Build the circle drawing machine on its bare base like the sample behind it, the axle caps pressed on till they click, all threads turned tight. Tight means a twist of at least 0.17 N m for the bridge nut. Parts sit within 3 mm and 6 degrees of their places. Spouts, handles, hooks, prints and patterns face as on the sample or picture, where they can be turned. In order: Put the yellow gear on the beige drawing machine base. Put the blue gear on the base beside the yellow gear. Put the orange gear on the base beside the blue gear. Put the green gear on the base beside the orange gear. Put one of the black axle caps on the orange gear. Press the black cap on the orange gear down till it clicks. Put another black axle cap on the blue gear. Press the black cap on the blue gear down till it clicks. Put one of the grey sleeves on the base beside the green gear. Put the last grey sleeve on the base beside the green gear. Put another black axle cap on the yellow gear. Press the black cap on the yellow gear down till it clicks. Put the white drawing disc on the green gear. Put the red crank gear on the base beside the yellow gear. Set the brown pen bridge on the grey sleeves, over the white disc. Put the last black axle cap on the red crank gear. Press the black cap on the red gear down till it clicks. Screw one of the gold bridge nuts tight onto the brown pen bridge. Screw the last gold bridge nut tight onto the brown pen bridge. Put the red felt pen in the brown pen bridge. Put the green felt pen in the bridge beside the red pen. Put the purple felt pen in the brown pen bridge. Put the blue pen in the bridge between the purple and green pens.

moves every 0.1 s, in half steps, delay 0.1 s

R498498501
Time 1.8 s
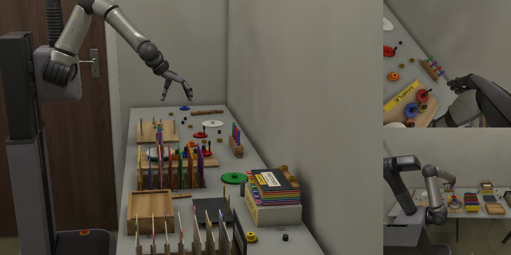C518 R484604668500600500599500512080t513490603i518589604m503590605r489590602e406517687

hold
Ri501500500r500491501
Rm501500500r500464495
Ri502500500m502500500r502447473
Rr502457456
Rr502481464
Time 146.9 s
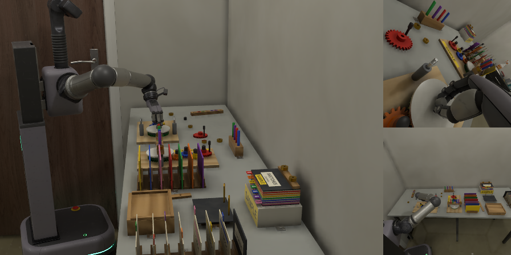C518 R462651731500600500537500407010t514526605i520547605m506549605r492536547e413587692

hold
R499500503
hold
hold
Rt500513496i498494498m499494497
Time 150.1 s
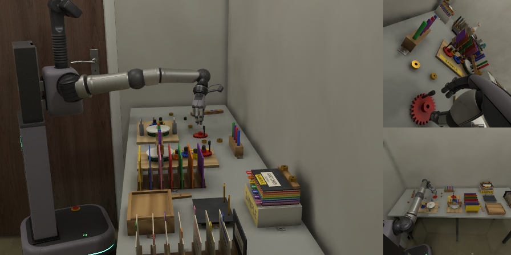C518 R508646733499600499475499403037t513514605i520564606m505564605r492534555e439601744

hold
hold
hold
hold
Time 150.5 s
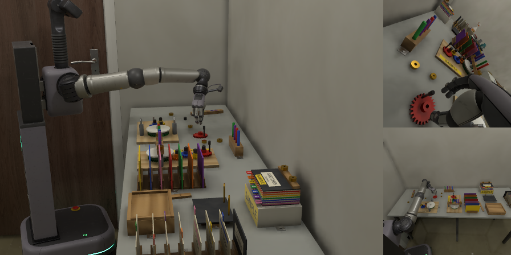C518 R508646733500600499475499403037t513514605i520564606m505564605r492534555e439600743

R497512499t500506500i500494500m500495500
R497528499
R496548498t500506500i500494500m500495500
R497560499501502497500t500505500i500494500m500495500
R497560499t500505500i500494500m500495500
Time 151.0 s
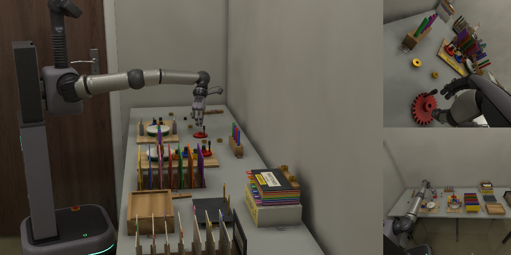C518 R508649733500600499475499403026t513520605i520558606m505559605r492534555e439601742

R498552501t500505500i500494500m500495500
R497534502500500500500t500505500i500493500m500495500
Rt500506500i500493500m500495500
Rt500504499i499497499m500499500
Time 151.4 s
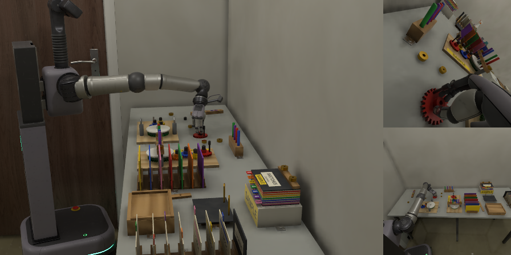C518 R508658733501600500475500403016t513524605i521552606m505554605r492534555e439604741

Rt501509497i498497498m500498498r500500499
R498500501t501512496i498495498m500496498r500500497
Ri499494498
hold
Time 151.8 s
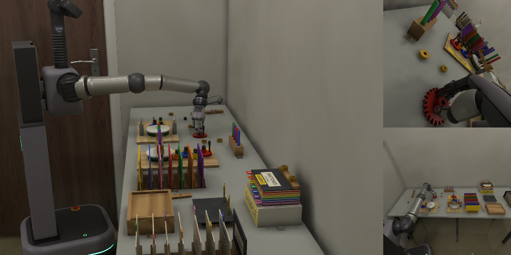C518 R508659733500600500475500403014t513525605i520551606m506553605r492534554e439605742

R497490499t501510497r500500498
R497476502500498500500
R490462507500488500500
R477456515500472500500r500500498
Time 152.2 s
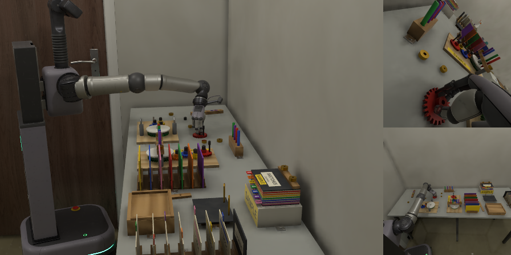C518 R508658733500600500475500403014t513525605i521551606m506553605r492534551e439604741

R465456523500458500500
R452460533500444500500
R440466544500428500500i498494498r500501498
R431470552500416500500
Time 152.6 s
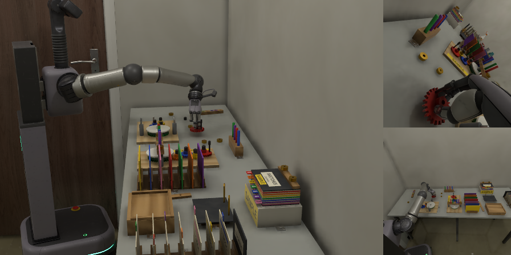C518 R504652736500600499494499400014t513525605i521551606m506553605r492534549e436592731

R423474557500408500500
R420476557501404502500
R421478558501404502500t502510497r499501499
R421476558501404502500
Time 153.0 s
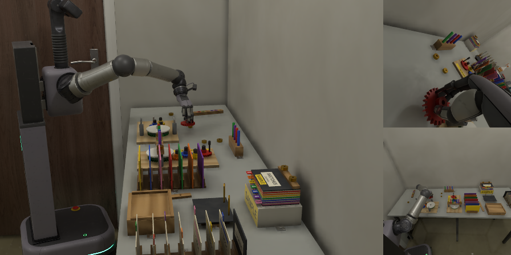C518 R493647744501600499541499409014t513525605i520551606m506553605r492535548e428581718

R421476558501404502500
R421476558500404500500e454510422
R423478557500404500500e457520426
R424480556500404500500
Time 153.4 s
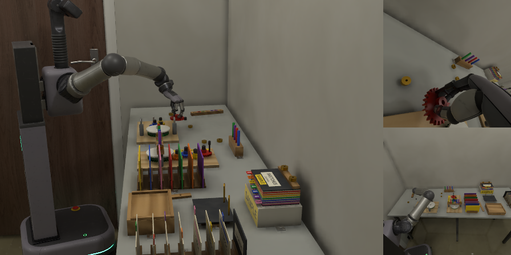C518 R481644753500600500582500442014t513525604i520551606m506553605r491536547e420579705

R424484556500404500500
R426490558501404502500
R426494558501404502500
R424498556500404500500
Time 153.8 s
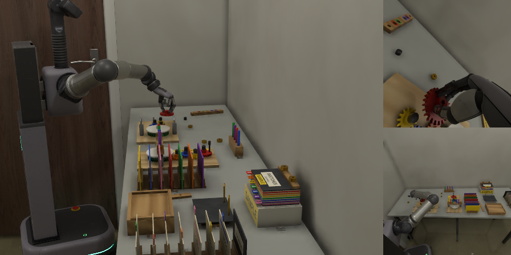C518 R469641762500600500600500492014t513525604i520551606m506553605r491536547e414583695

R424502556500404500500
R434510550500418500500
R452520536500438500500
R472524523500462500500
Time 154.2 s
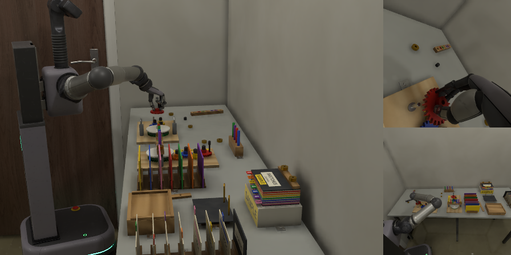C518 R457641770500600500590500543014t513525604i520551606m506553605r491536547e411589689

R484518513
Rt500510498m499495498
R497502502
hold
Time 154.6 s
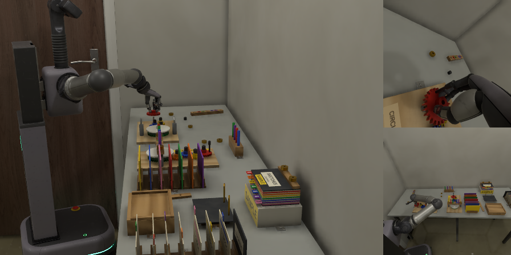C518 R453645773500600500582500557014t513525605i520551606m505553605r491536547e411591688

hold
hold
hold
R501500502
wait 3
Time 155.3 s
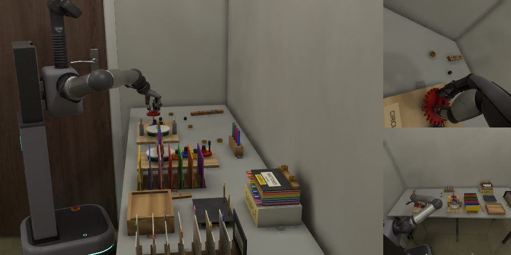C518 R453645773500600500582500557014t513525605i520551606m505553605r491536547e411591688

R498502504500490500500
R499506506500484500500
R498510504500484500500
R499512503
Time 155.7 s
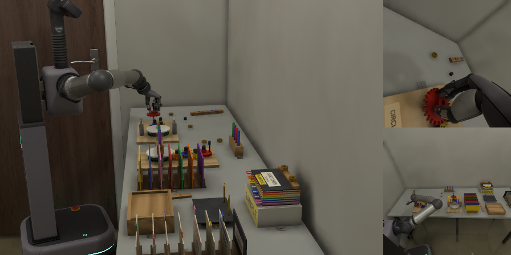C518 R453646773500600500579500561014t513525605i520551606m505553605r491536547e411591688

R498524501
R498538501
R498546501
R499546503
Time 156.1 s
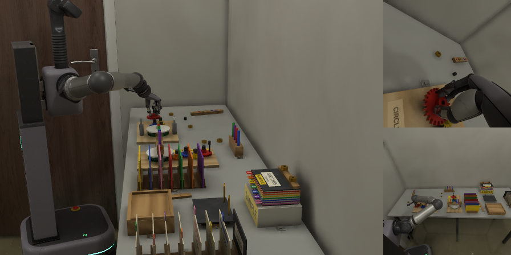C518 R453650773500600500577500564014t513525605i520551606m505553605r491536547e411592688

R499532503
hold
hold
hold
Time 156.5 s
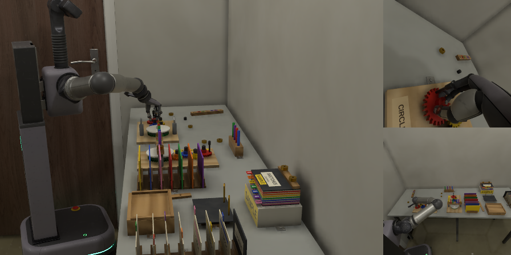C518 R453655774500600500577500563014t513525605i520550606m505552605r491536547e412593689

hold
Rt500505498i500497499m500498499
R498498501t501500500i500500501m500499500
R498496501t500499500i500502500m500502500
R498494501t500498500i500503500m500503500
R498482501t500497500i500504499m500504500
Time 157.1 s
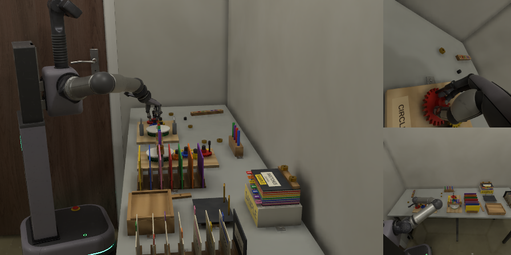C518 R453655774500600500577500563016t513523605i520551606m505553605r491536547e412593689

R499466503t500493500i500509500m500508500r500499502
R501440502t500490500i500512500m500510500r500499504
R499420503t500493500r500499504
R498420501t500496499r501499505
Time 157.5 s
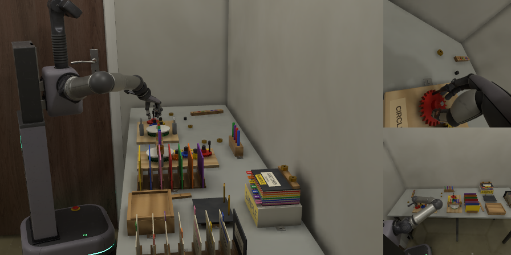C518 R453651774500600500577500563031t513517605i520560606m505561605r491535549e411593688

R498434501m501501500r501499504
R498460501r500499504
Rr500500502
hold
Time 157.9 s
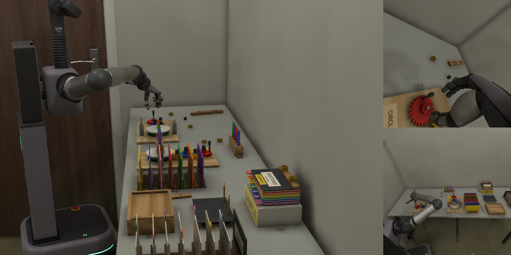C518 R453639774500600500577500563039t513513604i520565606m505565605r492534554e409590688

hold
hold
B504500500
B516500500
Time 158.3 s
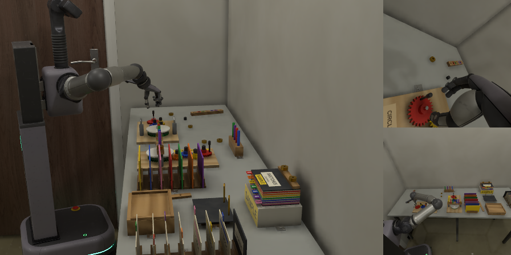C518 R453639774500600500577500564039t513513604i520565606m506565605r492534555e409590688

B532500501
B546500501
B554500501
R502500503 B554500501
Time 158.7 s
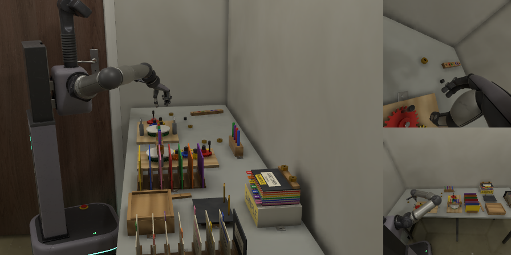C518 R466639779500600500577500564039t513513604i520565606m506565605r492534555e420590692

B546500501
B531500500
B514500500
hold
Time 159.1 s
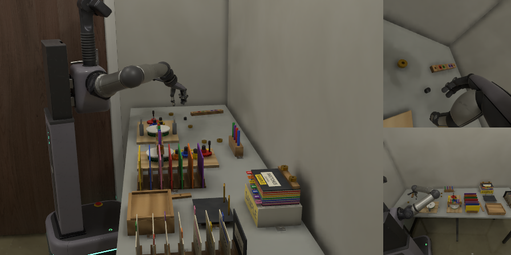C518 R483639786499600500577500564039t513513604i520565606m506565605r492534555e438590700

hold
hold
hold
hold
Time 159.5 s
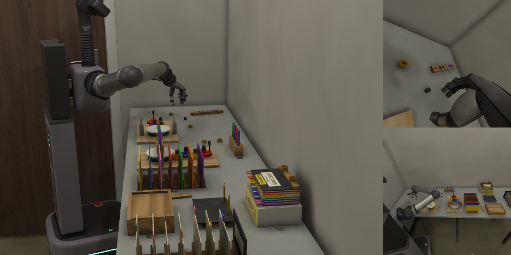C518 R482639786500600500577500564039t513513604i520565606m506565605r492534555e439590700

hold
hold
R501484504500506500500
R507472510500514500500e507482515
R522476526500538500500e524458541
